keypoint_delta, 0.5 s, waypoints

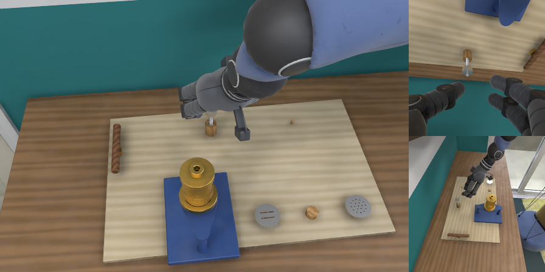R 7 573 498, -22 83 51, -96 -11 -24, 37, tips 0 -30 177, 15 29 178, -15 29 178. Camera 1551, -1 81 59, 100 1 0

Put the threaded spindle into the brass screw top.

R505546563485483519504504495t500501500i500499500m500499501
